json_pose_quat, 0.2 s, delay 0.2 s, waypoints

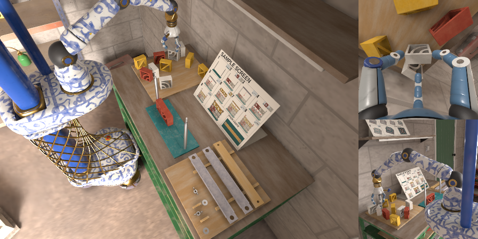R 653 132 114, 4 2 -100, -9 100 2, 67, tips 0 -41 146, 36 20 147, -36 21 147. Base. Camera 117 -928 992, 28 51 -81, 88 -48 0
{"arm": {"position": [0.653, 0.132, 0.114], "rotation": [0.022, -0.045, 0.999, 0.009], "gripper": 0.067, "thumb": [0.000, -0.041, 0.146], "index": [0.036, 0.020, 0.147], "middle": [-0.036, 0.021, 0.147]}, "base": [0.000, 0.000, 0.000]}

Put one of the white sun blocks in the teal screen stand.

{"arm": {"position": [0.653, 0.133, 0.103], "rotation": [0.020, -0.045, 0.999, 0.009], "index": [0.036, 0.021, 0.147]}}
